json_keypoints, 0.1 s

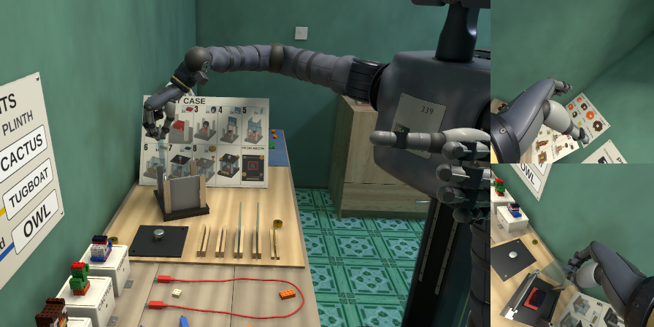R 589 -413 242, 5 0 -100, 100 -3 5, 0, tips 15 41 124, 23 54 125, 7 54 125, -10 42 56, -22 42 51. L 516 363 481, 95 -28 14, -25 -95 -22, 96, tips 15 12 123, 21 -106 124, 4 -106 125, -13 -107 122, -28 -104 102. Base. Camera 792 610 608, -37 -84 -40, -92 40 3
{"right": {"points": [583.1, -412.4, 362.1, 578.8, -412.4, 241.7, 598.8, -412.9, 242.7], "thumb": [14.8, 40.7, 124.3], "index": [22.6, 54.5, 125.5], "middle": [6.6, 54.0, 125.4], "ring": [-10.5, 42.3, 56.2], "little": [-22.0, 41.6, 50.8]}, "left": {"points": [402.5, 396.9, 463.9, 502.2, 308.5, 468.7, 530.7, 418.1, 493.7], "thumb": [15.0, 12.0, 123.1], "index": [21.1, -105.6, 124.2], "middle": [4.0, -106.2, 125.3], "ring": [-12.6, -106.9, 121.5], "little": [-28.2, -104.4, 102.2]}, "base": [0.0, 0.0, 0.000]}

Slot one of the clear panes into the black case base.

{"right": {"points": [580.7, -410.8, 359.8, 578.0, -411.0, 239.5, 597.9, -411.3, 240.7], "thumb": [17.1, 61.5, 115.7], "index": [20.9, 44.2, 121.4], "middle": [5.5, 43.6, 120.2], "ring": [-10.7, 42.5, 55.9], "little": [-21.6, 41.6, 50.7]}, "left": {"points": [402.4, 397.2, 463.9, 502.0, 308.8, 468.7, 530.5, 418.5, 493.6]}, "base": [0.1, 0.0, 0.000]}
